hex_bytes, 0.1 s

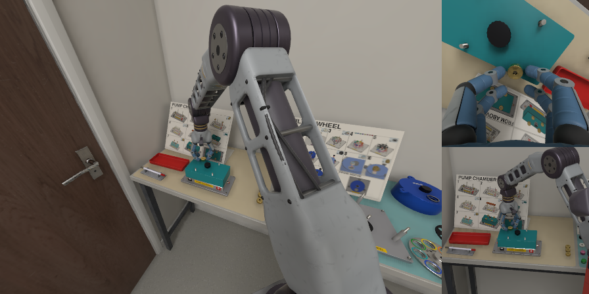R -88 442 602, 0 100 0, -99 0 -13, 30, tips 18 -23 146, 18 24 147, -18 23 147, -18 -23 146. Base. Head -18 33. Camera 541, 0 54 84, 100 0 0

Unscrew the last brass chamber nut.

8057D27FF802801AD9C4D7FE8128008007EE8008007ED803800800800800800800800800
